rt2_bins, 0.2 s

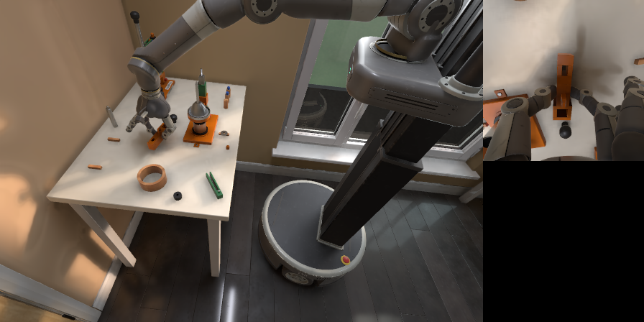R 762 220 807, 5 0 -100, 100 7 5, 17, tips 0 -22 175, 30 113 167, 0 18 177, -30 114 165. Base. Camera 254 767 1426, 18 -65 -74, -93 -35 8

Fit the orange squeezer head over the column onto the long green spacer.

0 128 127 160 128 128 132 251 128 128 129 128 124 130 128 129 129 128 124 130 128 128 128
